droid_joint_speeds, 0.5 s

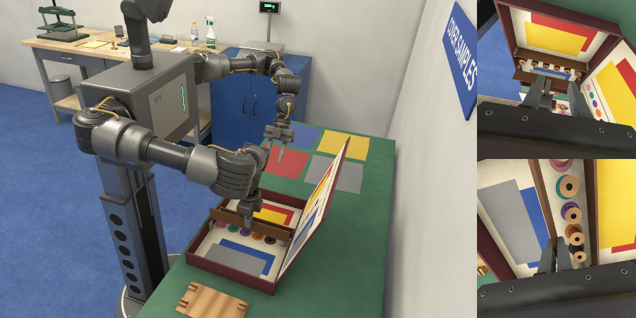R joints 84 1 -112 100 -69 -10 10, 417 -23 899, 0 0 -100, 3 100 0, 5. L joints 80 57 -86 122 -60 8 64, 431 213 1034, -2 -53 -85, 100 -3 0, 40. Torso joints 839. Base. Camera 699 -841 1752, -30 77 -56, 93 37 0

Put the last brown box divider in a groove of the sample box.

[-0.01, -0.01, -0.05, -0.02, 0.05, -0.01, -0.02, 0.95, 0.00, 0.00, 0.00, 0.00, 0.00, 0.00, -0.01, 0.64, 0.002, 0.000, 0.000, 0.000]
